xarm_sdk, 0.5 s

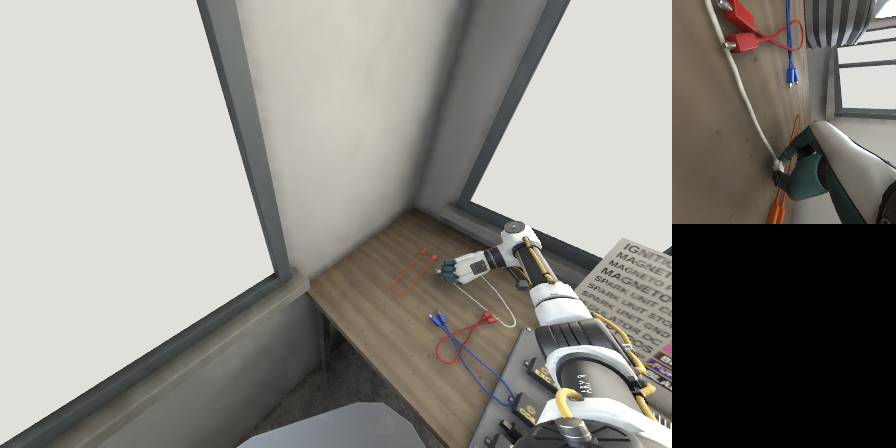R 455 -492 17, 64 27 -72, -39 92 0, 1, tips 15 36 124, 16 59 126, 7 45 65, -10 42 58, -22 41 52. Base. Camera 109 -28 632, 72 -19 -66, -25 -97 1
arm.set_servo_cartesian([454.9, -491.8, 17.1, -179.7, 44.1, -156.6])
arm.set_gripper_position(7)
arm.move_thumb(15.2, 36.0, 123.8)
arm.move_index(16.0, 58.7, 125.5)
arm.move_middle(6.5, 44.9, 64.9)
arm.move_ring(-9.9, 41.8, 57.5)
arm.move_little(-21.6, 41.2, 52.4)
base.move(0.0, 0.0, 0.0)

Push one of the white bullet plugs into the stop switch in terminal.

arm.set_servo_cartesian([458.8, -499.0, 64.2, -179.7, 44.1, -156.6])
arm.set_gripper_position(0)
arm.move_thumb(16.2, 43.0, 121.7)
arm.move_index(17.0, 51.3, 123.4)
arm.move_middle(6.5, 44.8, 63.6)
arm.move_ring(-10.5, 41.4, 57.7)
arm.move_little(-21.1, 41.0, 52.8)
base.move(-0.1, -0.1, 0.0)
